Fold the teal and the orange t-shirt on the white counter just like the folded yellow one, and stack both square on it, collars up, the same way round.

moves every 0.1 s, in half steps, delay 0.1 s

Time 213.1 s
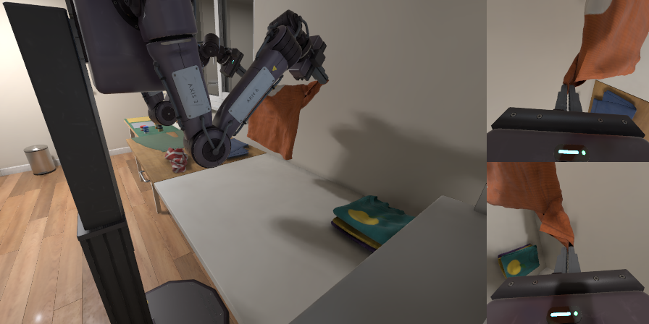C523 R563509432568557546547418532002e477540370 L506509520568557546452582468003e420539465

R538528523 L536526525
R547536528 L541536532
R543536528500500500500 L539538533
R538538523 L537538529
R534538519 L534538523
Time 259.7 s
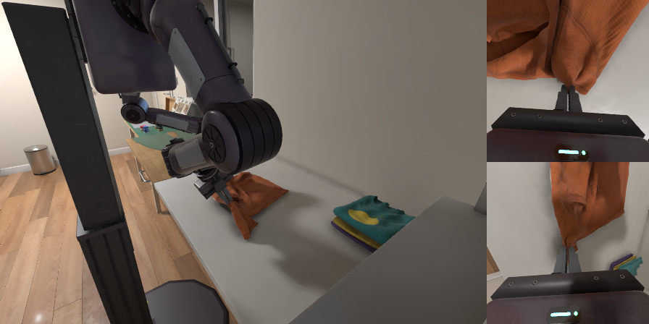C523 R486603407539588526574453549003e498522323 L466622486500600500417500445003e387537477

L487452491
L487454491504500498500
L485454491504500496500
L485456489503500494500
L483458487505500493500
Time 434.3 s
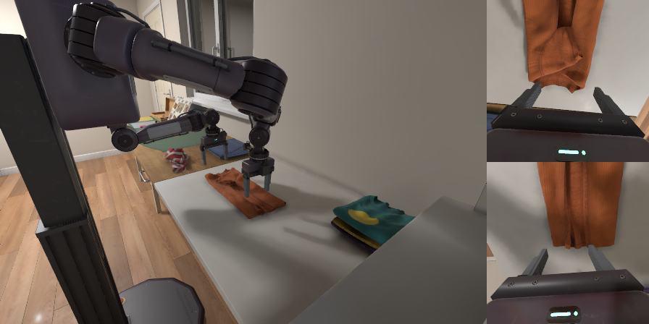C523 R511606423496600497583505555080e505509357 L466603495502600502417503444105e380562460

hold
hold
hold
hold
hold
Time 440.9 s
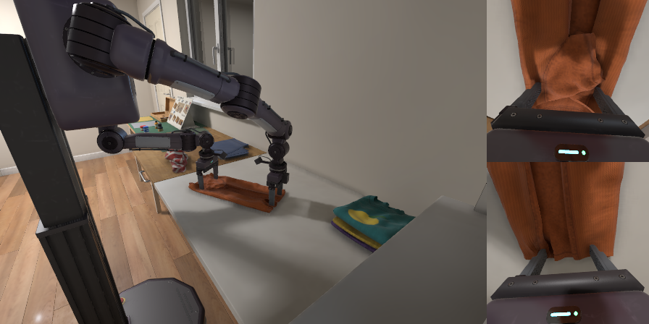C523 R532625443498600497544503590085e496517394 L457625479501600500456500410105e369563456

R493502531498474500500 L470504460500474500500
R489504529498474500500 L470504460500474500500
R487502529500474500500 L472506460500476502500
R483502530500474502500 L474506460500476502500
R481502530498474502500 L476504458498474500500
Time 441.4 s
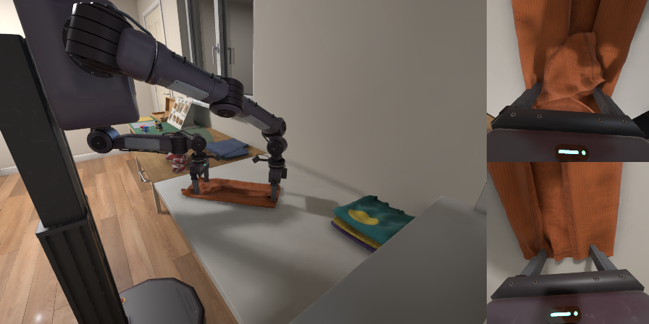C523 R532625452500600497521503598085e486519408 L450625469501600500478501402104e361562456

R477500530498474500500 L476504456498474500500
R476500526500474500500 L476504456500476502500
R474502524500476500500 L478504456500476502500
R472502525500476500500 L480504458500474500500
R472500521500478502500 L482504457500476500500
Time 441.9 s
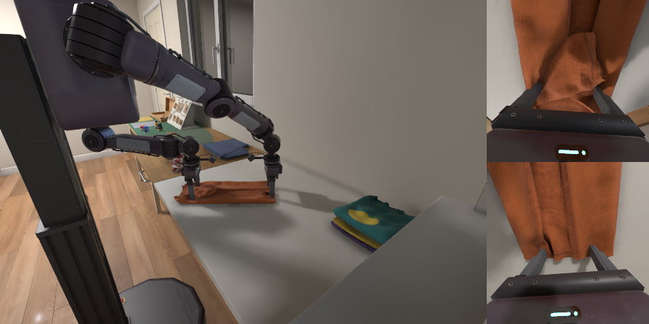C523 R528625461500600497498503600085e479520415 L444625458500600500502500400104e356561458

R481500508 L485504465500482502500
R490502499498496500500
hold
hold
hold
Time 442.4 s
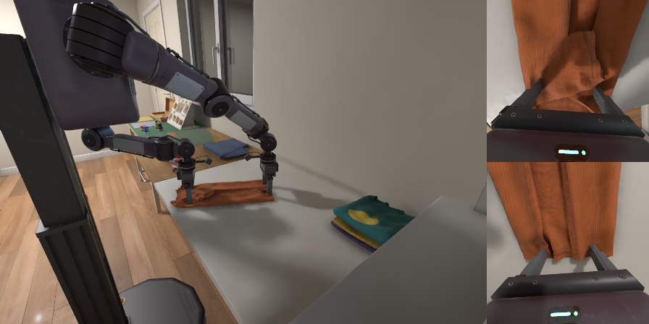C523 R525625464500600497488503599085e477519416 L442625452500600500515500401104e354561459

R489500493 L495504492500498500500
R483502489500498500500 L489504487
R479502490500496500500 L484504481500496500500
R477500488498494500500 L482504480500494500500
R475500490498494500500 L482504480500494500500
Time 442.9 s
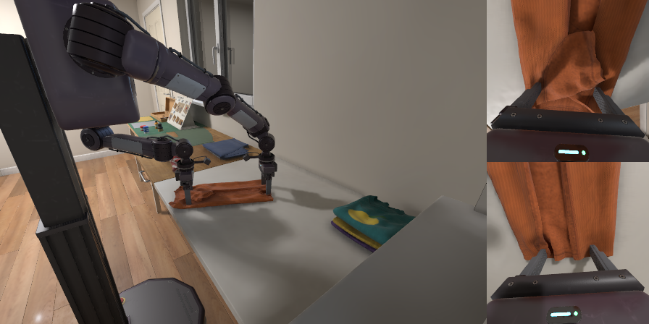C523 R523625464500600497487503599085e480517415 L440625450500600500517500401104e353561460

R477502492498494502500 L484504479500496502500
R479502492498492502500 L484504479500494502500
R479502494498492500500 L486504479500492500500
R480502496500492500500 L486504479500494500500
R480502496500492500500 L486504479498494502500
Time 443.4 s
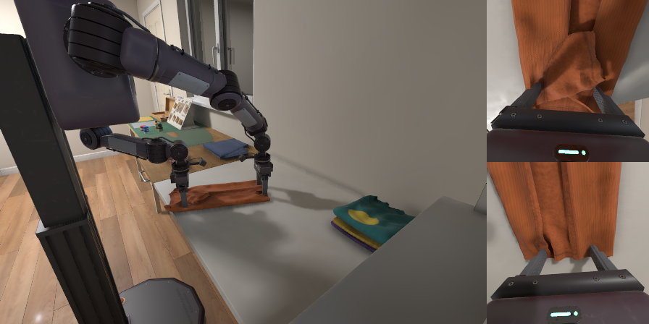C523 R519625464500600497481503598085e485514412 L437625445501600500523500403104e351560461

R480502498498492500500 L488504479498492502500
R482502500498492500500 L490504477500492502500
R482502500498492500500 L490504479500492500500
R482502500498492500500 L492504481500492500500
R482502502500490502500 L492504479500492500500
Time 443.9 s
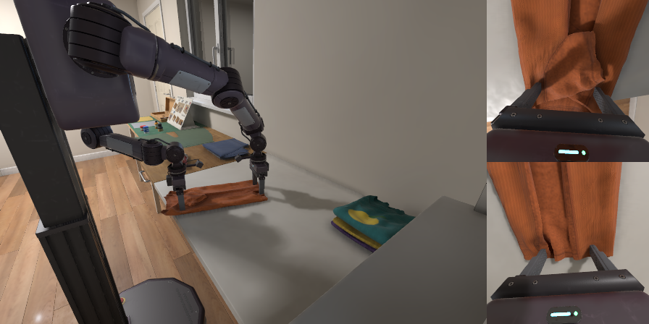C523 R515625464501600497474503596085e487512411 L435625440500600500529500404104e351560463

R484502503500490502500 L494504480500492502500
R484502503498492500500 L494504478500490502500
R484502503498492500500 L494504480500490500500
R484502503500490500500 L496504480500492500500
R484502505500490500500 L496504480500492500500
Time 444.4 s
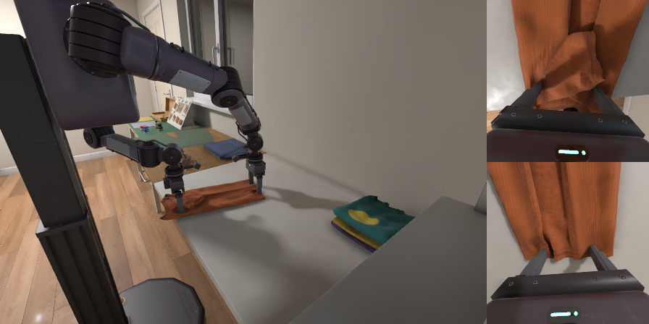C523 R511625466501600497466503594085e486512412 L434625435500600500538500407104e353560464

R484502505498490500500 L498504480498490500500
R484504505498490500500 L500502482498490502500
R484504505500490500500 L500502482500490502500
R485502507500488500500 L502504482500490500500
R487502507498488500500 L502502482500490500500
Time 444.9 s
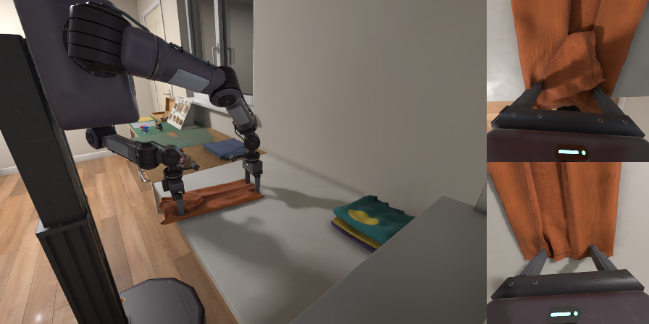C523 R508625469501600497458503591085e484512414 L434625431500600500546500411104e355561464

R487502509498490500500 L503502484500490500500
R487502509500490500500 L505502484500490500500
R485504509500488500500 L507502483500490500500
R490504505 L507502487500492500500
R494502501498496500500
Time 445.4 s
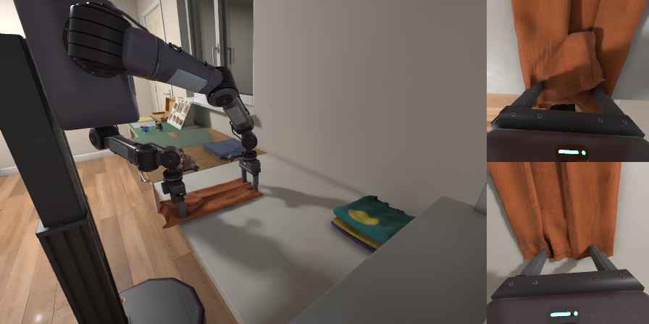C523 R506625472501600497449503586085e481512417 L435625427500600500554500416104e359562463

L500502496500498500500
hold
hold
hold
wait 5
R495470492502500500500 L500470500
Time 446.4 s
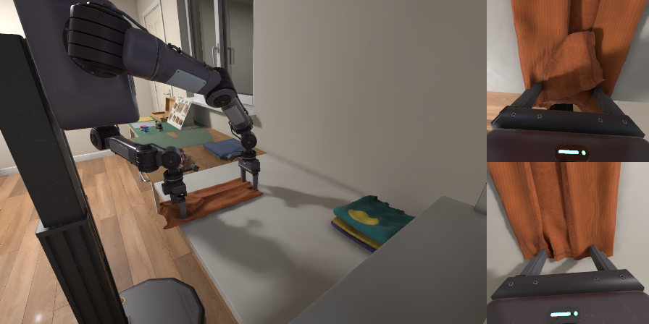C523 R505625473501600497447503585085e480512418 L436625426500600500555500417104e360562462

R495438492504500502500e557454465 L500440504
R501434492504506502500 L501444508498504500500
R501450488502516500500 L499462508498510500500
R502460482502526500500 L500478518498518498500
R504466476502532500500 L502488528498526496500
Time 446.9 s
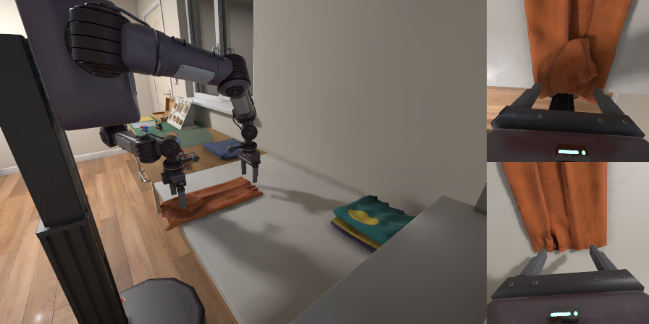C523 R505613471500600499452501588085e491503410 L436615428500600499552499415105e363561472

R507472469500536500500 L507492537498530496500
R509478467500536500500 L510494545498530496500
R511484469500536500500 L511496551498530496500
R509488471500534502500 L511496553498530496500
R508494475500534502500 L513496553498530496500
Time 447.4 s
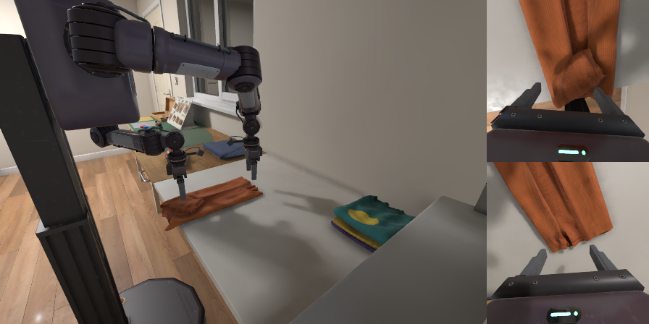C523 R508606464501600500483500599085e499500400 L438613439503600496528495404105e355560468

R508498479500536500500 L512498549500530496500
R506500479500536500500 L512498543500530498500
R506500481500534500500 L512496539500530498500
R507500483500534500500 L511498537502530496500
R507498483500534500500 L509498535502528496500
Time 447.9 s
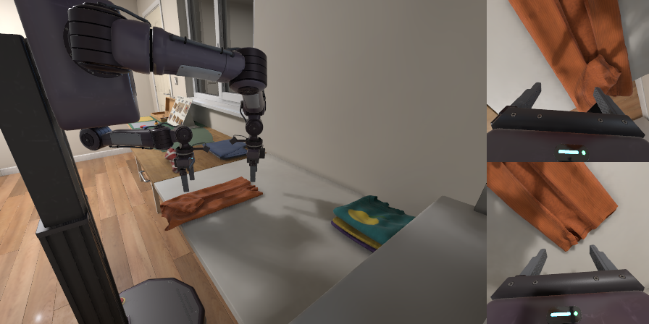C523 R510606458500600500517500599085e501502393 L442612452504600493499493400105e352561459

R505498484500534500500 L511496535500528496500
R505498486500536500500 L511496535502530498500
R503500488500536500500 L511498533502530498500
R503500492500534500500 L513498535502530496500
R501500494500534502500 L513498533500530496500
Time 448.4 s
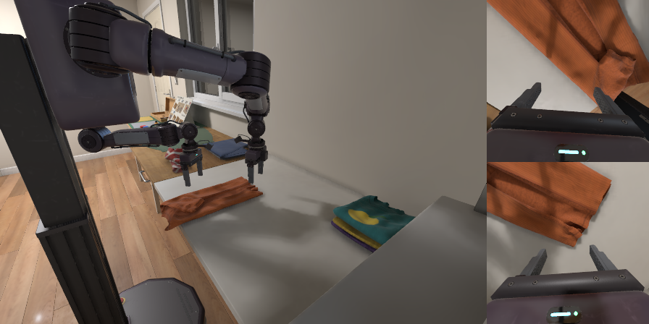C523 R512606454500600500549500587085e503504388 L446611462505600493471494405105e355561454

R500502496502534504500e500506498 L513496531500530496500
R502506498503534506500 L513496529502530496500
R502510502503534508500 L513498529502530498500
R502514502505534510500 L513500529502528498500
R502514504505530508500 L512498525502526496500
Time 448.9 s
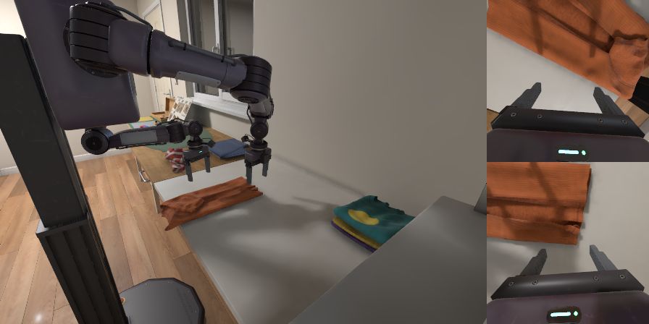C523 R513608454496600502574502567085e503507387 L450611471505599491444496417105e360562450

R502508502502518504500 L507498513500516498500
L500498504500506500500
hold
R498498498500500500500
hold
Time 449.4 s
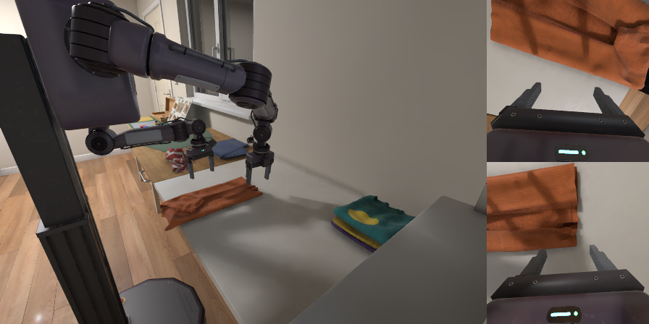C523 R514610454493600505583503555085e502509386 L452611475505599491434497425105e364562449

hold
R498498498
L498498498
hold
R498498498
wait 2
B497497500
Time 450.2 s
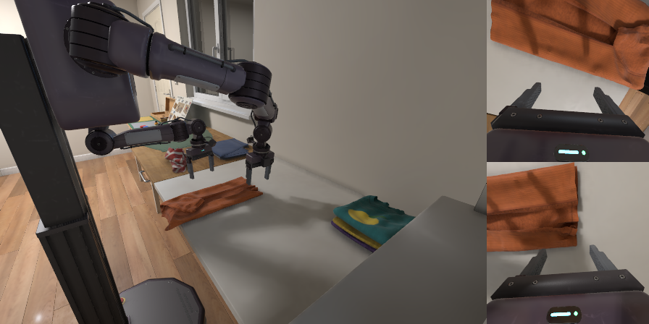C523 R514610454493600505583503555085e502509386 L452611474505599491434497425105e363562449

B491490498
B485483497
B486484497
hold
hold
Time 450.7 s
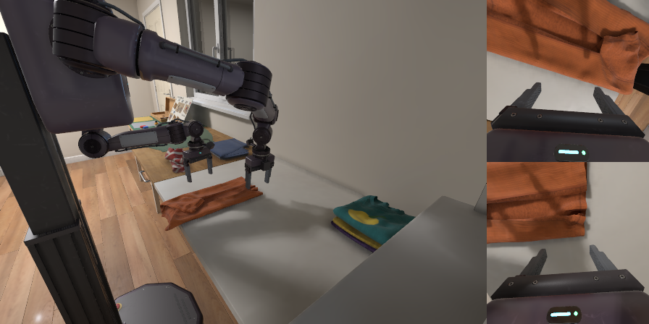C523 R513609444493600506584503555085e501509377 L451610465505599491433497426105e362562442

hold
hold
hold
hold
hold
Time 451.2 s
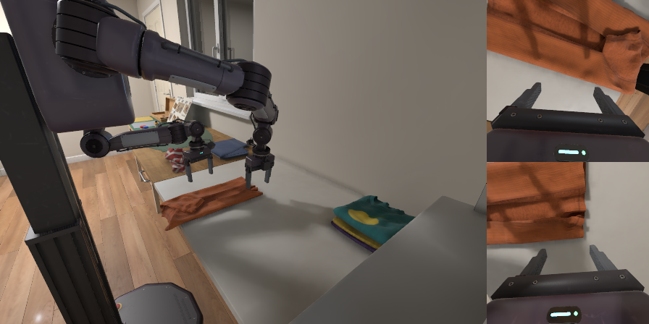C523 R513610447493600505584504555085e501509378 L451611467505599491433497426105e363562442

hold
hold
hold
R498496500 L498498500
R498486498e498488504 L498486498e504488500
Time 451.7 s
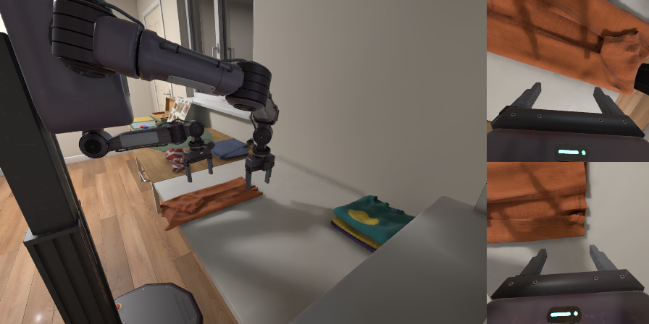C523 R513610446492600505584504555085e501509377 L451611467505599491433497426105e363562442

R498470496e498472504 L496470498e504472500
R498458498e498462504 L498458498e504462502
R498456498e498460504 L498456498e506460501
R498462500e497462506 L498462500e506460501
R498474500e497474506 L498476500e506472499
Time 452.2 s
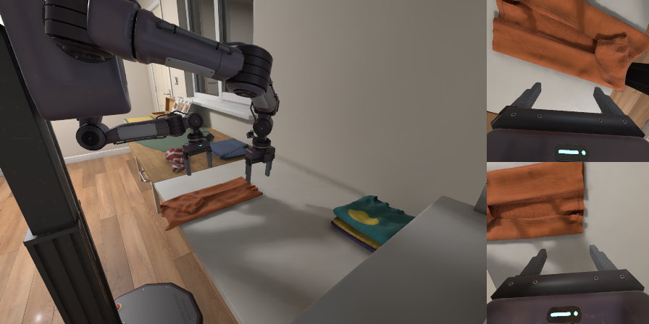C523 R513600446493600505584503555085e501501377 L451601466505599491433497426105e363555442

hold
hold
R498498498
hold
hold
hold
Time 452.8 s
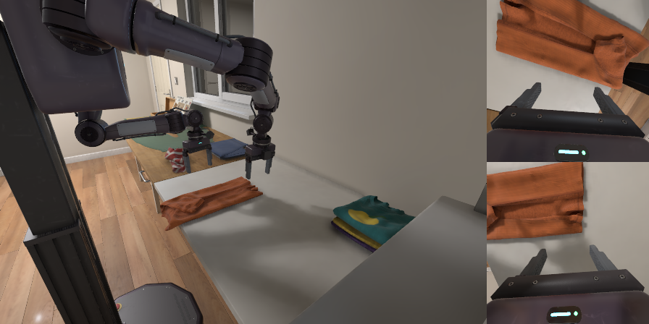C523 R513599446493600505584503555085e501498377 L451600466505599491433497426105e363551442

Re492524499
Re487540493
Re486542495
Re486538497
Re484536499
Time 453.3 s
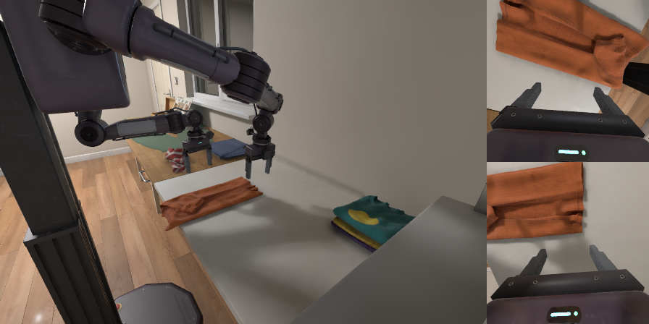C523 R513598446493600505584503555085e499505375 L451600466505599491433497426105e363551442

Re482536502
Re480536502
Re478534504
Re478532506
Re478532506
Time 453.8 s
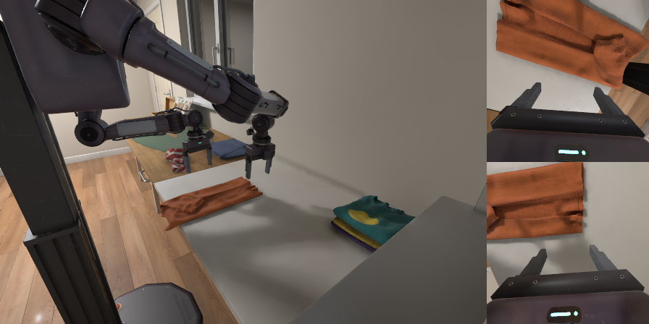C523 R513598446493600505584503555085e494515374 L451600466505599491433497426105e363551442

R496500498500500500497e477530508 L498500500500500500497
R499504506e483514518 L513500507502504500500
R500510518498500498500e491494533 L538502517504508502500
R504512526496500496500 L554506523504512504500
R504514526496500496500 L557508527504512504497
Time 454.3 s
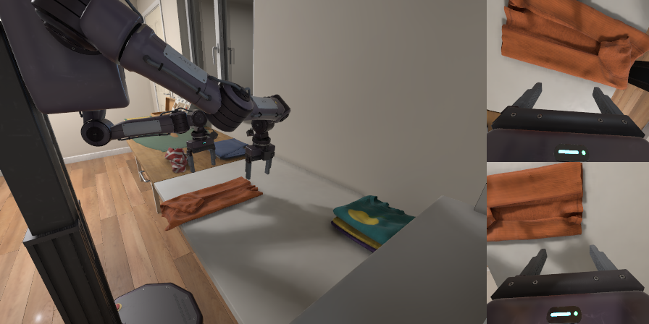C523 R513600448493600504584504555082e490520377 L457600469504600493430498428102e367551444

R502518522498498496497 L554508525504512502500
R500516518498498496500 L552508523504514502497
R499518512498500498497 L550510524506514503500
R499520510498500498500 L550512526506512501497
R497522508496500498497 L553512527504510502500
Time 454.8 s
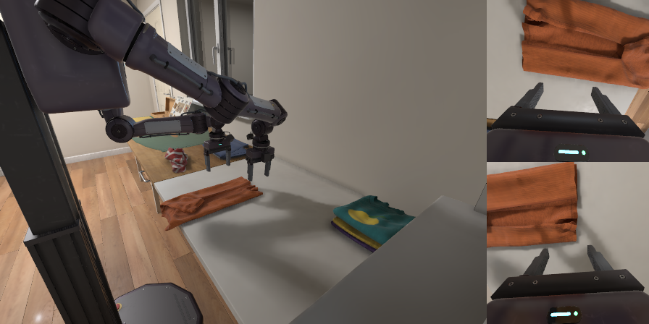C523 R515606454495600501583504555076e487517387 L472604476499600497422498438092e383550452

R497524506496500498500 L553512527502510502497
R496526504496500498497 L555516529502508502500
R498528502 L557518531500504502497
R498526500498500498497e475492536 L557518529498502500500
R498524498e479496530 L553522527498502500497
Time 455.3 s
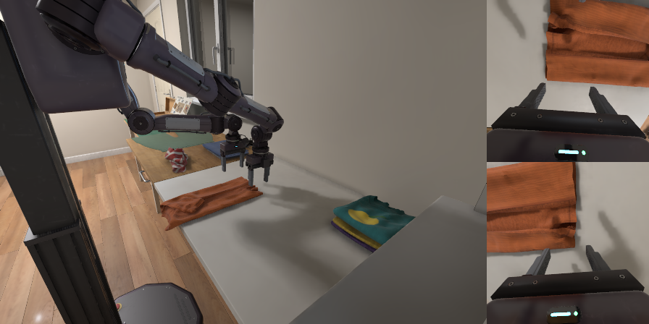C523 R515614456496600497583505555067e482515397 L488608484497600498418496443087e401545458

R494526497500500500497e480496526 L540528519
R496524498e484498520 L525534512500502500497
R494524497500500500497e485502511 L510544505500502500500
R493524495e488508503 L502556502500500500497
R493518493500500500497e492510499 L500544500500500500500
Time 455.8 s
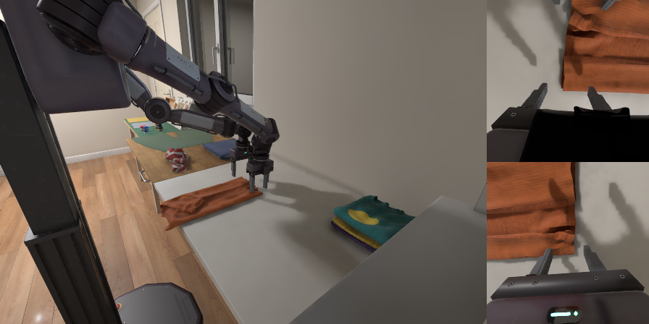C523 R515622457496600497583505555061e478515402 L497619488496600497417495445077e416535463

L498516498500500500497
R496496496502500498497
L494498497500500500497
R495494494500500500497
L496496498500500498497
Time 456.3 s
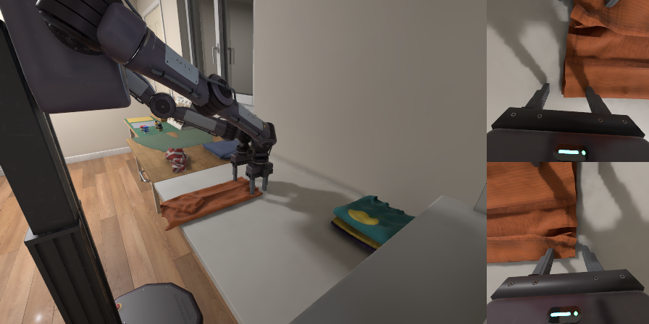C523 R515624456496600497583505555052e477516402 L497624488495600497417494445072e420531465

R496496496500500500497
L494496499502500500497
R493494495500500500497
L494496499500500500497
R495494494502500500497
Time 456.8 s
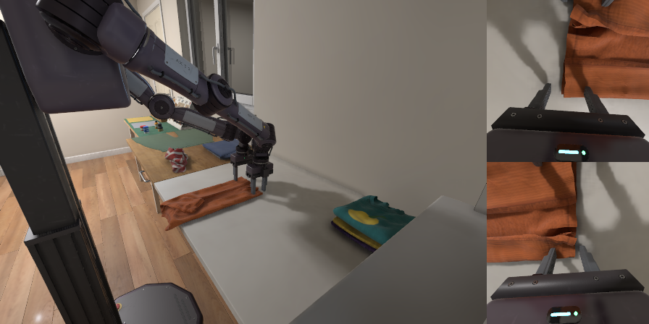C523 R515624456496600497583506555046e476516402 L497624488496600498417495445062e419532464

L496498498500500500497
R495496494500500498497
L498496498500500500497
hold
L496496498500500500497
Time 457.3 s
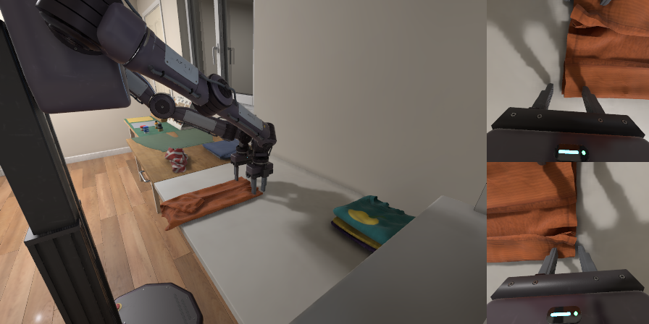C523 R515624456496600497583505555040e476516402 L497624488496600497417495445057e420531465

hold
L494496499500500500497
hold
L494496499500500500497
L496498498
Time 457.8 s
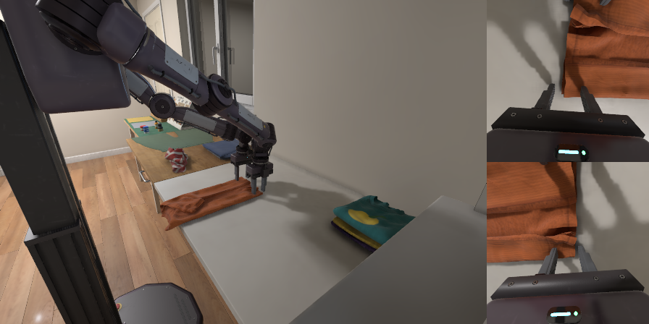C523 R515624456496600497583505555040e476516402 L497624488495600497417495445047e420531465

R496498496 L496500498500500500497
R496500496 L496502496
R493500495 L496504498500500498497
R493500495 L496504498
R493500495 L494502499
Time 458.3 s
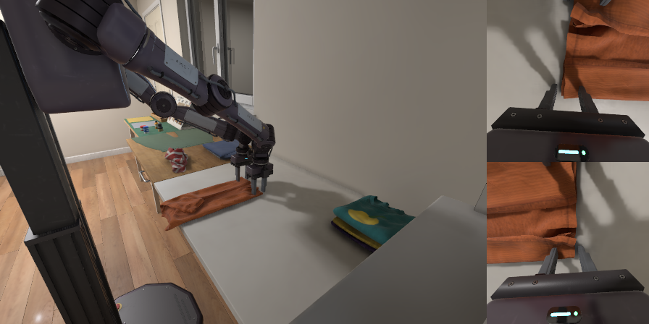C523 R515625456496600497583505555040e476516402 L497625488496600497417495445042e421530465

R493500495 L494502499
R493500495 L494502499
hold
R496500496
L494502499
